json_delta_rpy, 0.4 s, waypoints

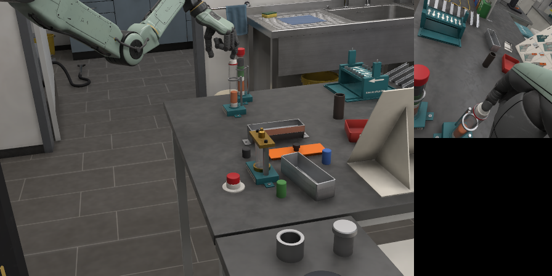R 792 133 219, 7 9 -99, 54 -84 -4, 38, tips 19 16 149, 19 94 150, 8 52 89, -14 49 80. Base. Camera -282 -1165 647, 55 73 -41, 78 -62 -5

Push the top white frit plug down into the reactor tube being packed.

{"arm": {"position": {"x": -1.1, "y": 0.3, "z": -16.2}, "rotation": {"roll": 0.7, "pitch": 1.2, "yaw": 0.0}, "grip": 0.34, "thumb": {"thumb_x": 0.2, "thumb_y": -0.4, "thumb_z": 0.0}, "index": {"index_x": 0.2, "index_y": 2.5, "index_z": 0.9}, "middle": {"middle_x": 0.0, "middle_y": 0.5, "middle_z": -0.3}, "ring": {"ring_x": 0.0, "ring_y": 0.2, "ring_z": -0.2}}}
